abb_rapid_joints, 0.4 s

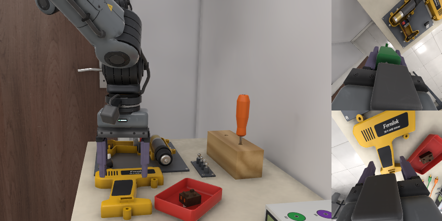R joints -23 47 -35 105 -32 -52 -2, 154 -279 57, 0 0 -100, 99 -13 0, 72. L joints -34 38 -11 138 -60 -58 48, 197 172 240, 20 -26 -95, -76 -65 1, 46. Torso joints 702. Base. Camera 126 -878 297, 18 96 -19, 98 -18 2
T_ROB_R: MoveAbsJ [-23.0,47.1,-35.4,105.2,-32.1,-52.2,-2.1], vmax, fine, tool0;
T_ROB_R: g_MoveTo 72.2;
T_ROB_L: MoveAbsJ [-33.9,37.5,-11.4,137.5,-60.3,-57.8,47.7], vmax, fine, tool0;
T_ROB_L: g_MoveTo 46.1;
Set_torso [702.2];
Set_base [0.0,0.0,0.0];

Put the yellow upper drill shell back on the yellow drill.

T_ROB_R: MoveAbsJ [-21.9,46.0,-37.1,101.5,-29.1,-50.4,-5.0], vmax, fine, tool0;
T_ROB_L: MoveAbsJ [-33.9,37.6,-11.3,137.6,-60.5,-57.8,48.0], vmax, fine, tool0;
T_ROB_L: g_MoveTo 36.8;
Set_base [-0.1,0.0,0.0];
